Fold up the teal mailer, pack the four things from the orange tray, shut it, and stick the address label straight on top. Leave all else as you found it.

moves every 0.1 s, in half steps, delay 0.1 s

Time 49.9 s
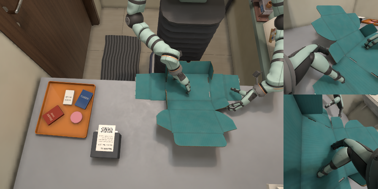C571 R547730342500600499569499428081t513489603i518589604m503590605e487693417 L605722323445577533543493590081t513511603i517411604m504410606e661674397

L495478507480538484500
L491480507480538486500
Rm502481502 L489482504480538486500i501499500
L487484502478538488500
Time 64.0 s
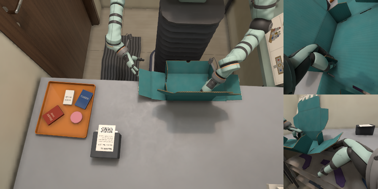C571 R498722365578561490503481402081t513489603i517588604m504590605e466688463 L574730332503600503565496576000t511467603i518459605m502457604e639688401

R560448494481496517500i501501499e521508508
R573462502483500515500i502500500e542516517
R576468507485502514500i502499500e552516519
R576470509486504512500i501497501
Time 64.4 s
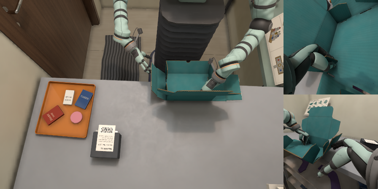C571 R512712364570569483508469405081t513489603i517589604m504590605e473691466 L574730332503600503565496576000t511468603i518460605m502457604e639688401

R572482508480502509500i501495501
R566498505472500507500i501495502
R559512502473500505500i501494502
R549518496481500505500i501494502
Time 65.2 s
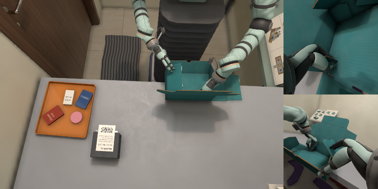C571 R533711361562572468510452413081t513489603i518580606m504590605e489695464 L575730332503600502565496576000t511468603i518460605m502457604e639688401

R506500452506500501500e479510446
R506502454500496502500e467504446
R510506465505490509500i500501500e473502445
R514512476513482518500t499502501e481502444
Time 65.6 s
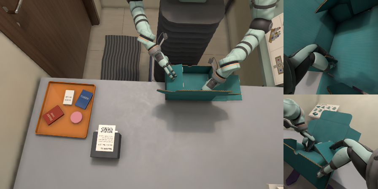C571 R534711352561574471512455411081t513488603i518579607m504590605e484697453 L575730332503600502565496576000t511468603i518460605m502457604e639688401

R514514488520480528500
R513516498521480532500i499501500m500499501
R504518511513474531500t498507502i499501499
R494516521502466527500t498507502i500506498
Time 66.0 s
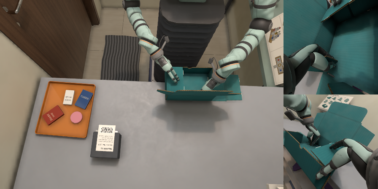C571 R536714352547588489533471410081t514487602i518581606m504593604e480696442 L575730332503600502565496576000t511468603i518460605m502457604e639688401

R486510520496460522500i500508498m499494501
R485504514493458519500t500499500m499493502
R486502508491460519500m499492501e454476464
R487502502488462520500t501497500m500492502e466478464
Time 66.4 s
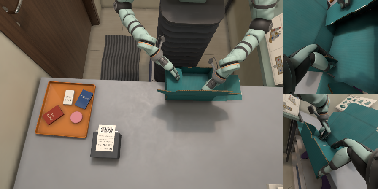C571 R533716355535593496559475423081t512492604i518589604m504593604e470692437 L575730332503600503565496576000t511468603i518460605m502457604e639688401

R490502496486466524500e475482467
R493500493483474526500m500493502
R497500493489484518500m500493501
R499498496494492509500
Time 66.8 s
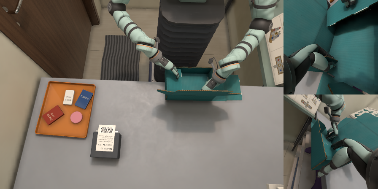C571 R531717355518598491581480444081t513489603i518589604m503590606e464688430 L575730332503600503565496576000t511468603i518460605m502457604e639688401

R500500498497496504500
hold
hold
Rm500497500 L504508501500500500500t505473487i498518490m503510495
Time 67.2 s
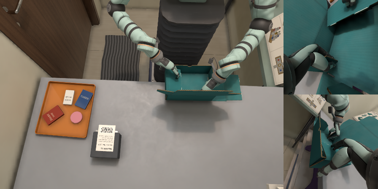C571 R531717354516598489583480447081t513489603i518589604m503588606e464688429 L575730332503600503565496576000t511468603i518460605m502457604e639688401

L502500498497502504500t502490497i499506498m501503499
Rm501498500 L503492496497504504500t500501500i500499500m500499500
Rm501499501 L503488496497504504500t500501500
L502490498t500501499i500499499m500498499
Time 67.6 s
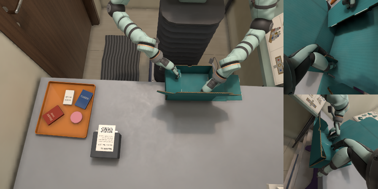C571 R530717354516598490583481447081t513489603i518589604m503587605e464688429 L574729332501600501567499575000t511470604i518458605m501456605e640688402

Rm500500501 L502492502t500501500i500498500m500498500
R500498502 L505470507t501504500i500492500m500493500
L510446512t502511500i500485500m500488500
Rm500500499 L511436516t502515500i500482500m500485500
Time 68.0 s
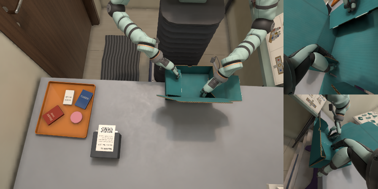C571 R530717354516598490583481447081t513489603i518589604m504588606e464688429 L575724332500600500567500574009t511473604i518454605m501451604e642687402

L513432518500498502500t501517501i500481501m501483501
L518428525501496506500t500517501i500481501m502482501
L521428530504494513500t500518500i500482500m502482500
Rm499500501 L520452524506486525500t500518499i500482499m501482500
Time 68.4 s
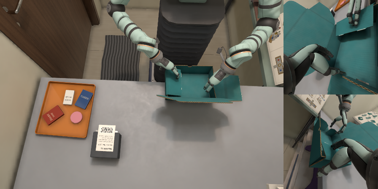C571 R530717354516598490583481447081t513489603i518589604m504589605e464688429 L578711336498600500566501575046t512491605i518432606m502433605e646686402

L516480515510476538500t501514498i500487499m500484500
L514496511511472544500i500491499m500489500e504524562
L513498508510472546500i500495499e497526566
L510498510510474546500e493524564
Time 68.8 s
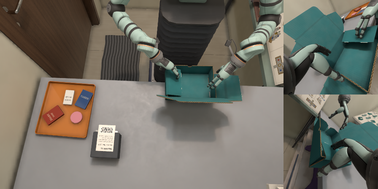C571 R530717354516598490583481447081t513489603i518589604m503590605e464688429 L581704340468595504549513586081t513509603i518412605m503411605e650690415

L510498510511474544500t500501500
L510500510511474544500
L511502508510476546500
L507504505512484549500
